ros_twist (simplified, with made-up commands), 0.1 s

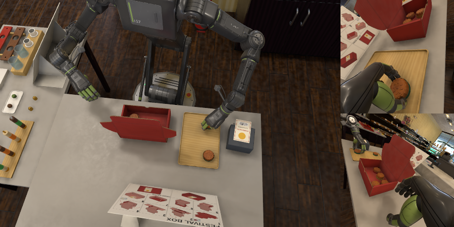R 428 -182 956, -3 32 -95, 63 74 23, 57, tips 15 11 124, 21 83 125, 4 83 125, -12 83 121, -27 85 109. L 368 404 804, -7 -6 -100, -80 60 2, 49, tips 15 -16 124, 24 -80 125, 6 -80 125, -10 -40 59, -21 -39 54. Base. Camera 917 401 2011, -41 -16 -90, -29 96 -4

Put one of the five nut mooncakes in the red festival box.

right_twist: {linear: {x: 0.000, y: 0.000, z: 0.000}, angular: {x: 0.00, y: 0.00, z: 0.00}}
right_gripper: {position: 0.057}
right_thumb: {thumb_x: 0.000, thumb_y: 0.000, thumb_z: 0.000}
right_index: {index_x: 0.000, index_y: 0.000, index_z: 0.000}
right_middle: {middle_x: 0.000, middle_y: 0.000, middle_z: 0.000}
right_ring: {ring_x: 0.000, ring_y: 0.000, ring_z: 0.000}
right_little: {little_x: 0.000, little_y: 0.000, little_z: 0.000}
left_twist: {linear: {x: 0.003, y: -0.002, z: 0.067}, angular: {x: 0.00, y: 0.00, z: 0.00}}
left_gripper: {position: 0.035}
left_thumb: {thumb_x: 0.000, thumb_y: 0.000, thumb_z: 0.000}
left_index: {index_x: 0.000, index_y: 0.000, index_z: 0.000}
left_middle: {middle_x: 0.000, middle_y: 0.000, middle_z: 0.000}
left_ring: {ring_x: 0.001, ring_y: -0.008, ring_z: -0.012}
left_little: {little_x: -0.004, little_y: -0.011, little_z: -0.014}
cmd_vel: {linear: {x: 0.000, y: 0.000}, angular: {z: 0.00}}
